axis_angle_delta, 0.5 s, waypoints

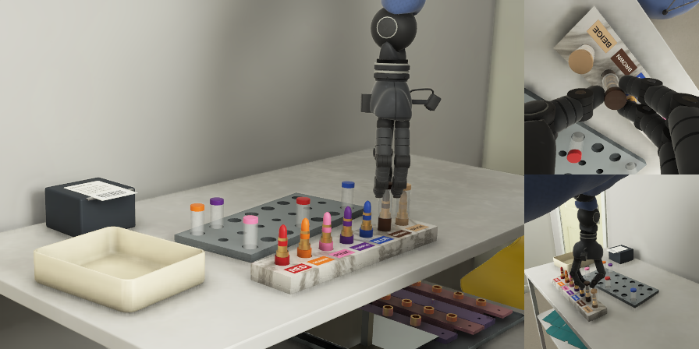R 581 -102 109, -4 8 -100, -50 86 9, 13, tips 0 -18 176, 15 17 178, -15 17 178. Camera 67 1276 472, 47 -85 -24, -87 -49 2

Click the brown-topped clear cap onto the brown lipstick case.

position: 0.0 0.0 -0.7; rotation: -0.14 0.97 0.21 0.1; gripper: 1.1; thumb: 0.0 0.0 0.0; index: 0.0 0.0 0.0; middle: 0.0 0.0 0.0
